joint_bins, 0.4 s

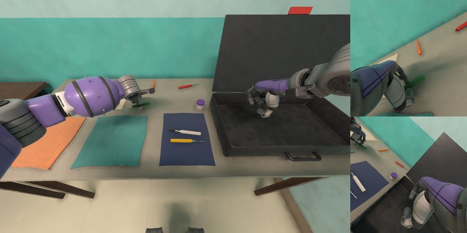R joints 115 81 -81 130 67 -68 42, 463 -275 183, 1 -5 -100, 98 17 0, 15, tips 17 26 106, 17 68 108, 6 44 74, -10 40 66. L joints 100 37 -86 84 39 -70 78, 639 192 25, 0 0 -100, -94 -35 0, 4, tips 18 -33 107, 19 -59 108, 7 -44 65, -10 -43 57. Torso joints 394. Base. Head 0 49. Camera 176 0 471, 66 0 -75, 0 -100 0

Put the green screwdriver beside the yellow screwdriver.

128 128 128 128 128 128 128 40 128 128 128 128 128 128 128 128 128 128 128 128 128 128 128 127 128 128 127 1 128 128 128 128 128 128 128 128 128 128 128 128 128 128 128 128 128 128
